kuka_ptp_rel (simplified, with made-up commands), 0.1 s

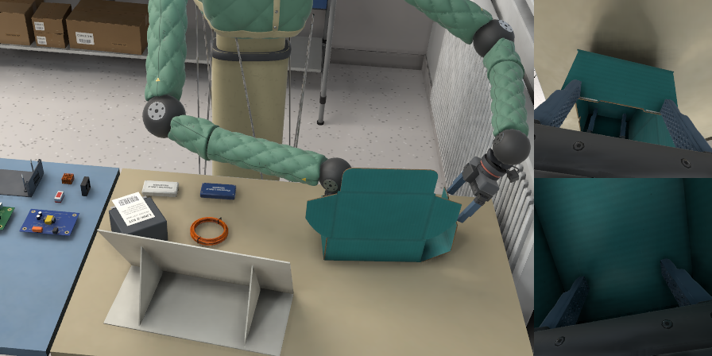R joints 49 8 -71 78 52 -80 -23, 746 201 867, 2 21 -98, 100 -7 0, 90. L joints 38 58 -42 86 91 -82 -79, 767 483 985, -3 -45 -89, 100 -7 0, 100. Torso joints 886. Base. Camera 2065 -173 2147, -77 9 -63, 9 100 4

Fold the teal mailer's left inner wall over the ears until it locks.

L: PTP_REL {A1 0.84, A2 -0.59, A3 -1.71, A4 2.14, A5 -4.23, A6 -0.44, A7 3.72}
